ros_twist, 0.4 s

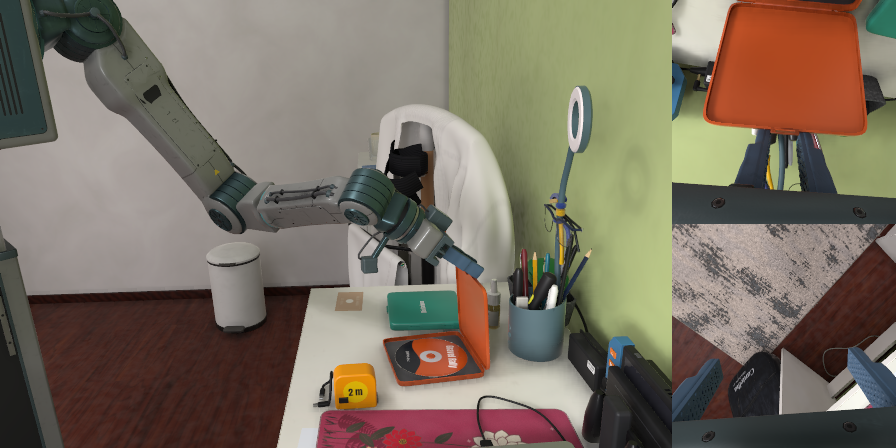R 724 -240 192, 0 0 -100, 0 100 0, 110. L 638 577 163, 47 63 -62, -80 59 0, 23. Camera 1123 -128 515, -72 63 -31, 67 74 -6

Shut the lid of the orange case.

right_twist: {linear: {x: 0.000, y: -0.001, z: 0.000}, angular: {x: 0.00, y: 0.00, z: 0.00}}
right_gripper: {position: 0.110}
left_twist: {linear: {x: -0.023, y: -0.033, z: -0.002}, angular: {x: 0.20, y: -0.15, z: 0.00}}
left_gripper: {position: 0.000}
